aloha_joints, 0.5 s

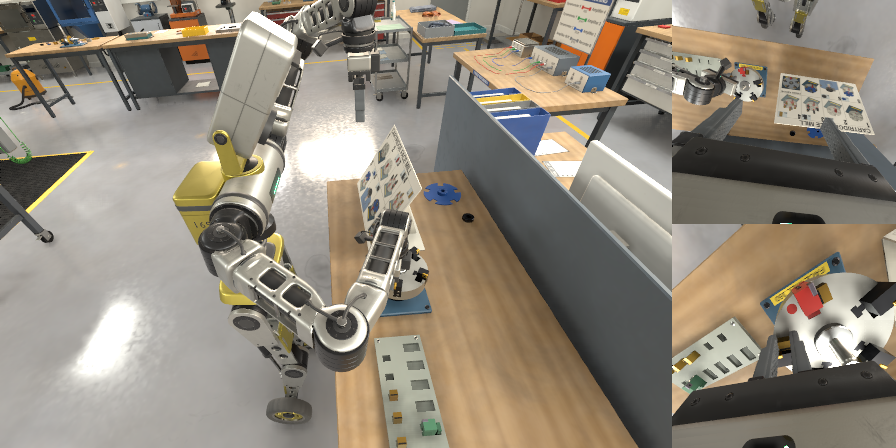R joints 84 40 -88 112 -94 90 -96, 399 -133 1005, 0 0 -100, 22 97 0, 17. L joints 158 20 -114 79 150 -107 55, 329 90 1393, 0 0 -100, 0 100 0, 110. Torso joints 485. Base. Camera 325 -647 1688, -8 74 -67, 100 4 -7
[2.750, 0.346, -1.982, 1.382, 2.623, -1.869, 0.963, 1.00, 1.469, 0.703, -1.532, 1.948, -1.648, 1.574, -1.672, 0.15, 0.485, 0.000, 0.000, 0.000]

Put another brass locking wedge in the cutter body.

[2.750, 0.345, -1.982, 1.382, 2.623, -1.869, 0.963, 1.00, 1.468, 0.703, -1.532, 1.947, -1.649, 1.573, -1.673, 0.30, 0.485, 0.000, 0.000, 0.000]
